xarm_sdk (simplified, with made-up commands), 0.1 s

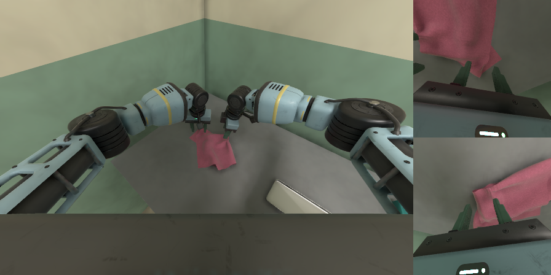R 591 -93 67, 10 13 -99, -99 7 -9, 49. L 606 37 65, 9 -1 -100, 7 100 0, 48. Base. Head 0 52. Camera 154 0 572, 62 0 -78, 0 -100 0
right.set_servo_cartesian([590.7, -92.5, 67.2, -174.8, 7.7, -93.4])
right.set_gripper_position(377)
left.set_servo_cartesian([606.4, 37.3, 64.8, 179.9, 5.2, 176.1])
left.set_gripper_position(372)
base.move(0.0, 0.0, 0.0)
head.move(0.0, 51.7)

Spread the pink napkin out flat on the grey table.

right.set_servo_cartesian([572.8, -88.2, 77.6, -175.9, 7.1, -102.2])
right.set_gripper_position(401)
left.set_servo_cartesian([606.1, 45.3, 75.7, 179.8, 4.3, 168.7])
left.set_gripper_position(395)
head.move(-0.1, 51.7)
